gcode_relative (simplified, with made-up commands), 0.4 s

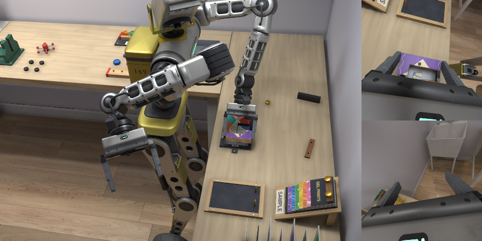R 83 -615 435, 45 -77 -46, -87 -50 -2, 110. L 290 -79 76, -1 -68 -74, -100 1 0, 98. Base. Camera 380 -1206 1250, -20 69 -69, 98 21 -7

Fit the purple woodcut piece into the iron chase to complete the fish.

T2 G91 G1 X-7.0 Y6.8 Z-14.8 A0.0 B0.0 C1.0 S88.1
